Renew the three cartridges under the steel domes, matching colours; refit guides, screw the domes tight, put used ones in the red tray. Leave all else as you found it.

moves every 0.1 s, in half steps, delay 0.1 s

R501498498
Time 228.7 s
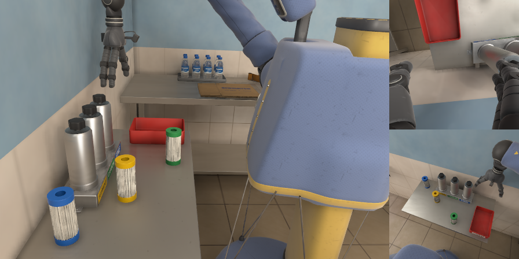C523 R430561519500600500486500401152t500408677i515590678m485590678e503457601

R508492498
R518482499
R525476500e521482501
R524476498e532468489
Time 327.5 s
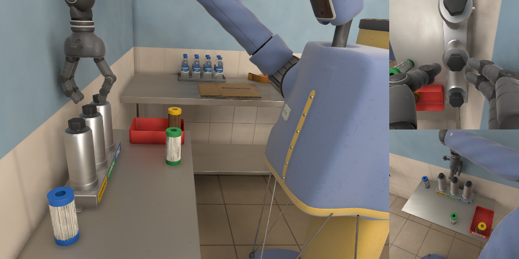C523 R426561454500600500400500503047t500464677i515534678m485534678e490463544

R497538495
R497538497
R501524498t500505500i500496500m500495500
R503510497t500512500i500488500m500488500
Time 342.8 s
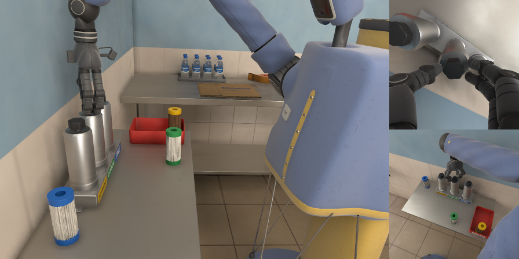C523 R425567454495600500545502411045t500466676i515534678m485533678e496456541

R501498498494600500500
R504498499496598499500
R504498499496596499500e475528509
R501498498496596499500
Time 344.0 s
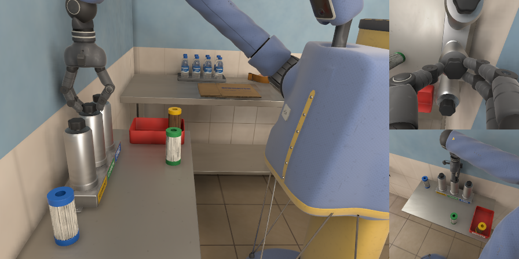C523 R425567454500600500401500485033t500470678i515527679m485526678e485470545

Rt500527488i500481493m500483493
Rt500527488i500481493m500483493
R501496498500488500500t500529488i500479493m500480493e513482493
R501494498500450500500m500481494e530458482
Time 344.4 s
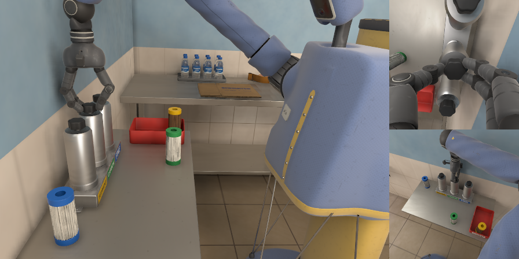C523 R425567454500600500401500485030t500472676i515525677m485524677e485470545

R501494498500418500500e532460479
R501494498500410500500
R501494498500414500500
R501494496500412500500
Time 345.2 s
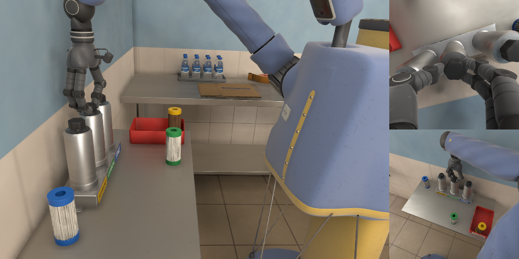C523 R425567454500600500478500402029t500472676i515525677m485524677e494458540

R503494495500396500500e526472473
R503494497500396500500
R503496497500396500500e527472470
R503496497500396500500
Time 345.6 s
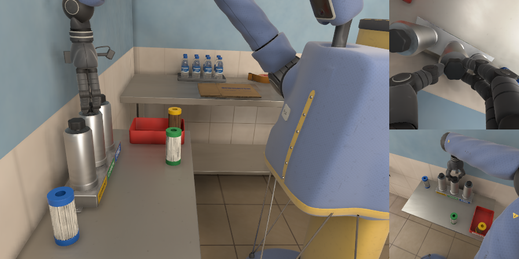C523 R425567454500600500553500415029t500472676i515524678m485524677e500451535

R505496497501398502500
R503496497501398502500e529476468
R503496497500396500500
R505494497500400500500
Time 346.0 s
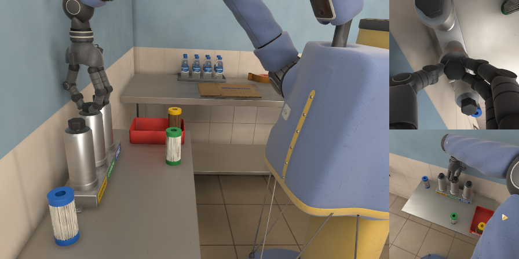C523 R425567454500600500599500487029t500472676i515524678m485524677e509444526

R503496497500404500500
R503496497500406500500e513490480
R504494499500406500500e504498493
R504496499499420502500t500519493i500486495m500488496e499502502
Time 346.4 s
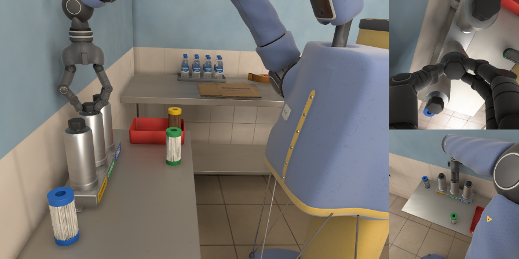C523 R425567454500600500587499549029t500472676i515525678m485524677e512441522

R506496498500454508500t500505499i500497499m500497499e498502515
R506496498499498511500t500499500i500501500m500501500
R504496499498550507500t500498500i500502500m500502500
R501496498497588503500t500497499i500503500m500503500
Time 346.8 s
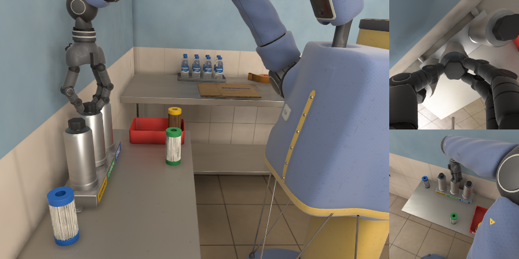C523 R425567454496600500565503576032t500470677i515525678m485525677e513441525

R501498498496602501500t500496499i500507500m500507500
R502498499494604502500t500495500i500507500e463530532
R504498499494602500500t500498500i500505500
R503496497496602499500m500503500e465530524
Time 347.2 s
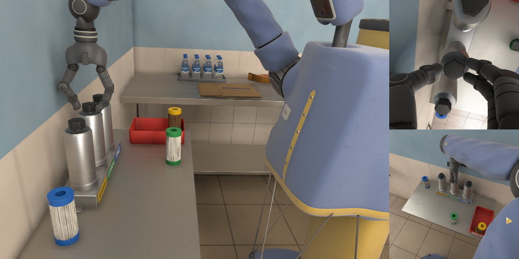C523 R425567454495600500599505515043t500466676i515531678m485531678e506446532

R503500497496602499500
R501498498496602499500e468532519
R502498499496602499500
R503496497496602501500
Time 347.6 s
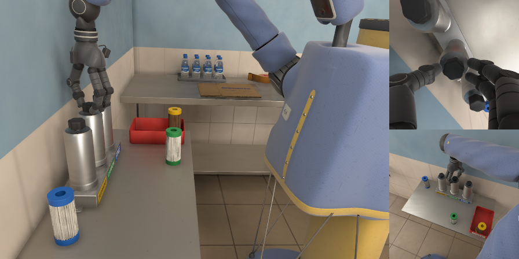C523 R425567454495600499581504441046t500465676i515534678m485533678e500452538

R501498498496602501500e471532514
R502498499496602499500
R502498499496600499500e472530513
R504498499496598499500
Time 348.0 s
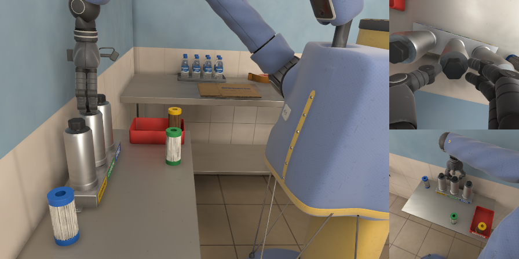C523 R425566454495600500507500400046t500465676i515534678m485533678e493460543

R503498497496598499500e476528510
R501498498496596501500
R501498498496596501500e478528510
R503498497494596500500
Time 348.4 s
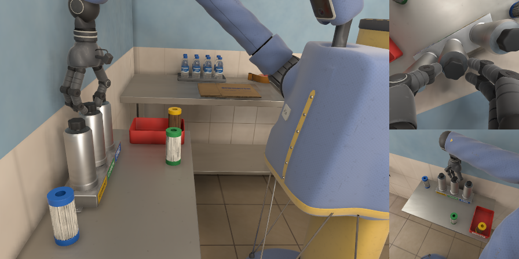C523 R425567454495600500445497416046t500465676i515534678m485533678e489464545

R504498499494598500500e478530510
R502498499496596499500t500501500i500498500m500499500
R501498498499564496500t500510500i500489500m500490500e487512491
R501498498502524491500t500511500i500488500m500489500e497498480
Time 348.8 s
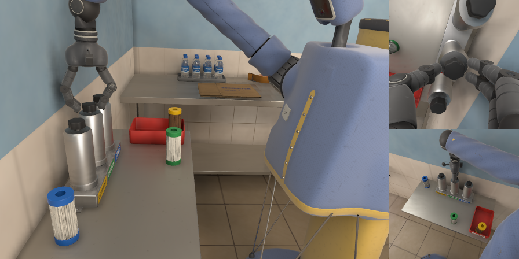C523 R425567454495600499404495474045t500465676i515533678m485533678e485470548

R503496497500504492500t500504500i500498500m500498500
R501496498t500506498i500497498m500498499
Rt500516493i500489495m500490496
Rt500526489i500481493m500482494
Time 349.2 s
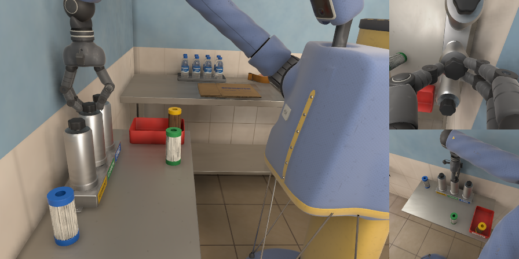C523 R425567454500600500401500485034t500471677i515527678m485527678e485469546

R501496498502496499500m500484494e504494491
R501494496500466500500t500527489i500479493m500481494e525466479
R501494496500428500500e533456477
R501494498500412500500
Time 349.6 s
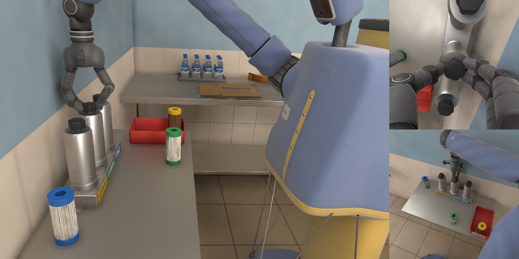C523 R425567454500600500403500475030t500472676i515525677m485524676e487466544

R501494498500412500500t500527489
R501494498500412500500
R503494495500406500500
R503494495500400500500
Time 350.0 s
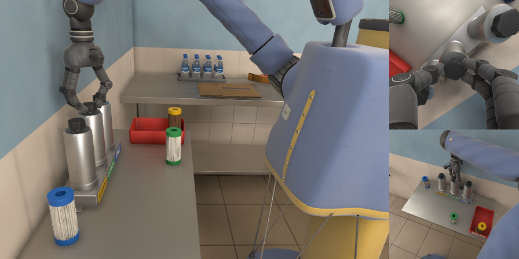C523 R425567454500600500438500421030t500472676i515525677m485524677e492460541

R503494495500396500500e522474482
R503494495500396500500
R503494497500396500500e527472476
R503494497500396500500
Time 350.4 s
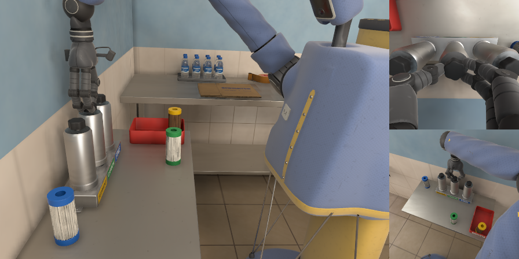C523 R425567454500600500509500400029t500472676i515524677m485524677e496455538

R505494497500396500500e528472472
R505494497500396500500
R505494497500398500500e527474470
R505494497500398500500
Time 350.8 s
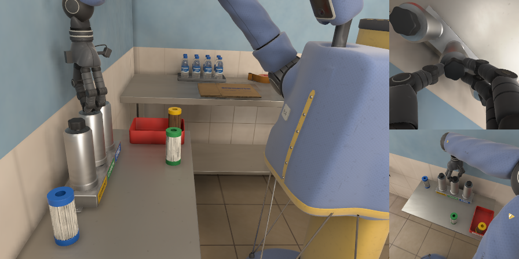C523 R424567454500600500577500436029t500472676i515524677m485524677e503448532

R505496497500398500500e528476466
R505496497500398500500
R505494497500400500500
R503494497500404500500
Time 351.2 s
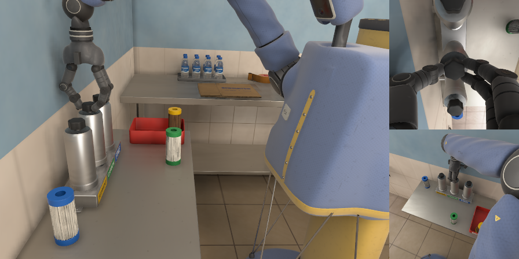C523 R425566454500600500600500507029t500472676i515524677m485524677e510443525

R504496499500406500500e506498490
R504494499500408500500e494504502
R502492499500440500500e491506506
R502488499500476500500e492506508
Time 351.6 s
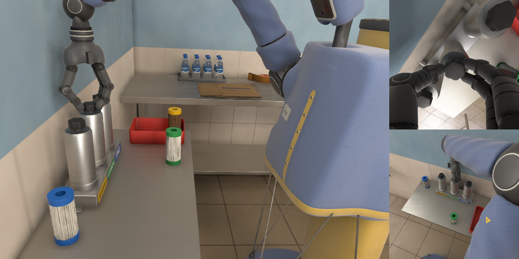C523 R425566454500600500571500571029t500472676i515525677m485524677e513441522

R503488497
hold
hold
hold
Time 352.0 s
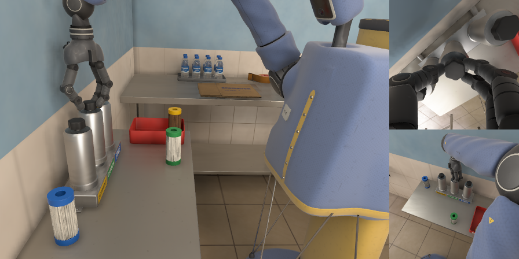C523 R425565453500600500563500578029t500472676i515525677m485524677e512441523

R502470499e491506515
R502444499500504500500e488508526
R502426499500516500500e485512529
R501424498500530500500e481514523
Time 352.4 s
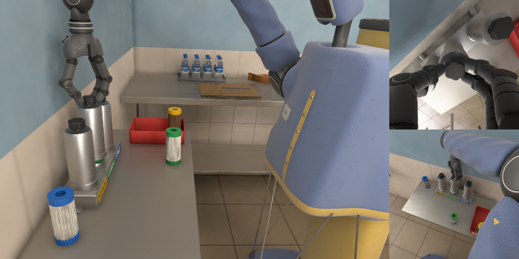C523 R425560454500600500564500577029t500473676i515525677m485524677e512441527

R501424498500536500500e481516515
R503424497502536499500e481516507
R503426497502536499500e484510496
R503426497502536499500e499498482
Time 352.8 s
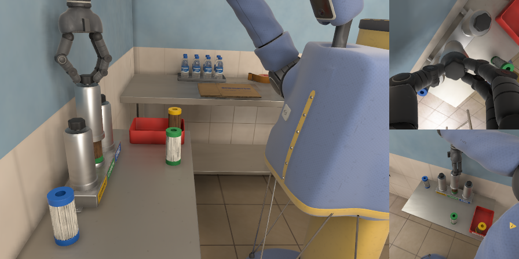C523 R425542454500600499583501557029t500473676i515525677m485524677e508444533

R503428497502536499500e519484468
R507430494502534499500e527480462
R520438491502534499500e525482471
R535450485500534500500e519486487
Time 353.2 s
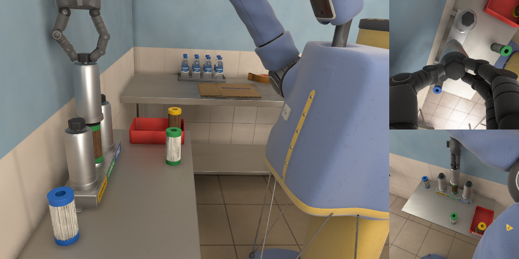C523 R425529453500600500593500536029t500473676i515525677m485524677e512441528

R551472481500534500500e510494506
R560494478502536499500e510494514
R562516476502536499500e505496517
R557532475500536500500e490508525
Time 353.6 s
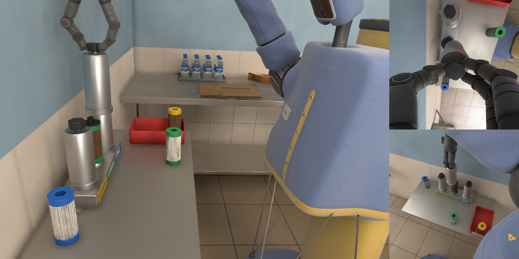C523 R435523450500600500600500510029t500473676i515525677m485524677e516438530

R548546479500536500500e471524532
R539552484499536498500e461532533
R533556485499536498500e456534530
R530558488499536498500e455536526
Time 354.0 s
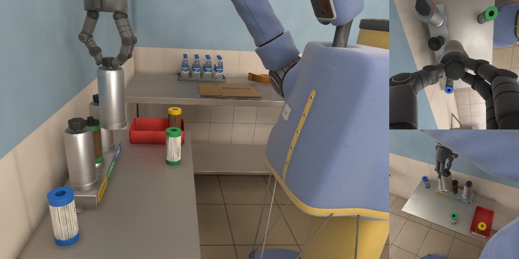C523 R445533446499600501598501482029t500473676i515525677m485524677e512442536

R526560489500536500500e457538524
R522562490500536500500e456540522
R519562493500534500500e455542518
R515564494500534500500e457542515
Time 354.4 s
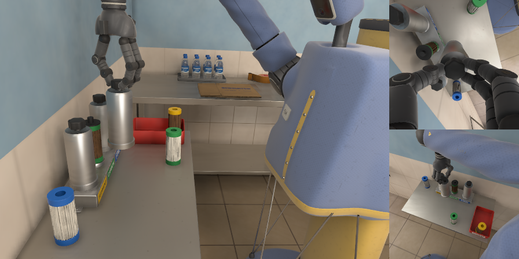C523 R450548444500600501590501456029t500473676i515525677m485524677e503449541

R511564495498536501500e458544513
R509564496498536501500e457544511
R508564498500536500500i500480493m500481492e458544507
R505564497499534498500e460544504
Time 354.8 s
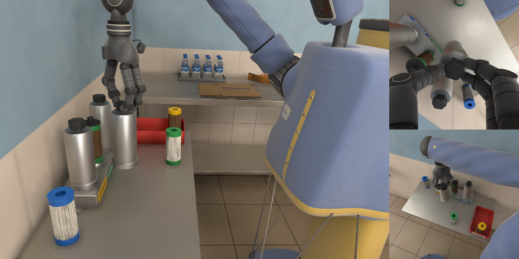C523 R452563443499600500575501433029t500473676i515525677m485524677e494458544

R505556497500522500500e468538504
R504544499500510500500e476530504
R504528499e482522503
R502516499e488514503
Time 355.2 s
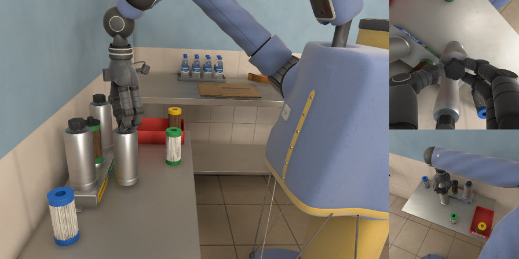C523 R453576442500600500562500421029t500473676i515525677m485524677e488466544

R501506498e494508502
Re496504501
hold
hold
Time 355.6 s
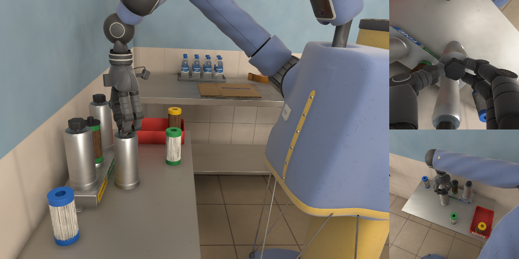C523 R453579442500600500562500421029t500473676i515525677m485524677e486467544

R501496498
hold
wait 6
Rt500526490i500481494m500482494
R504500499500504500500t500513496i500491497m500491497
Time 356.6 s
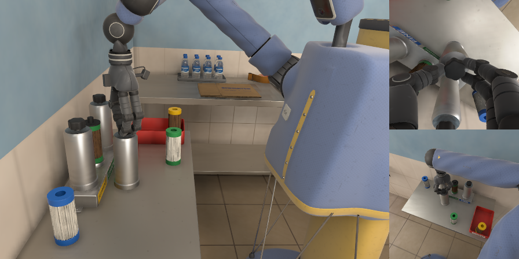C523 R453579442500600500562500421029t500473676i515525677m485524677e486467544

R504502499500508500500t500499500i500500501m500500501
Rt500498500i500502500m500501500
R504498499t500497500i500503500m500503500
R504480499t500497500i500504500m500504500
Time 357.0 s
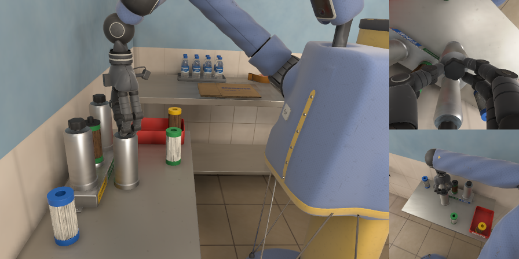C523 R453579442500600500559500419033t500470676i515526678m485525677e486467544

R499458498t500495500i500507500m500507500
R486448504500498500500t500494500
R470452512500496500500t500497500m500505500
R444470523500492500500e510488499
